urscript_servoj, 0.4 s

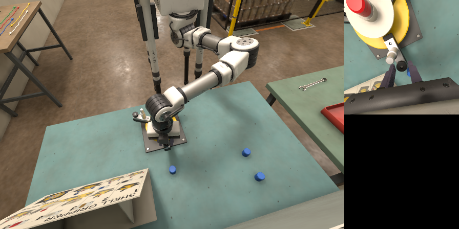R joints -26 101 92 99 80 86 -60, 715 -208 108, 0 0 -100, 22 97 0, 34. Torso joints 642. Base. Camera 998 -224 679, -58 10 -81, 24 97 -5
servoj([-0.4535, 1.7619, 1.6121, 1.7290, 1.3927, 1.5031, -1.0407])
rq_move(177)
set_torso([0.642])
set_base([0.000, 0.000, 0.0000])

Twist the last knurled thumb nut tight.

servoj([-0.4512, 1.8037, 1.6506, 1.7287, 1.3540, 1.4612, -2.0018])
